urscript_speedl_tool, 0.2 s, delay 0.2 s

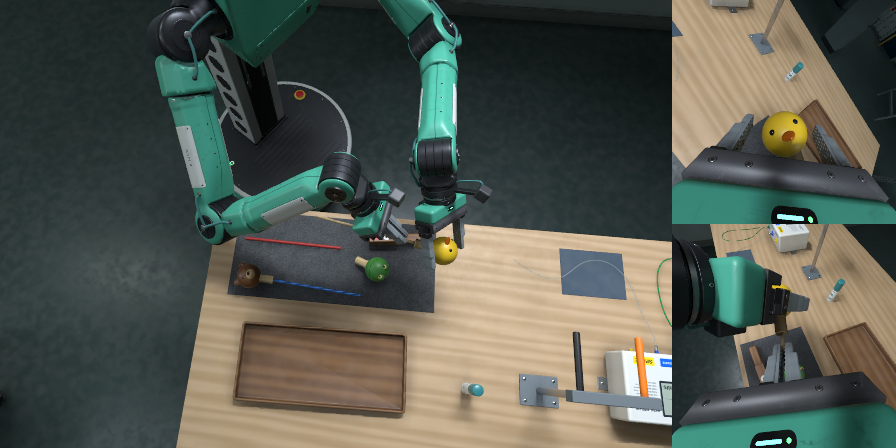R 134 904 260, 62 71 -33, -29 -19 -94, 5. L 228 915 228, 18 66 -73, -75 -39 -54, 87. Camera 1125, 0 95 30, 100 0 0

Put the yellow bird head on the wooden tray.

speedl(in_tool([0.000, 0.000, 0.000, 0.00, 0.00, 0.00]), a=5) # right
rq_move(255) # right
speedl(in_tool([0.001, -0.005, -0.169, 0.00, 0.00, 0.00]), a=5) # left
rq_move(53) # left
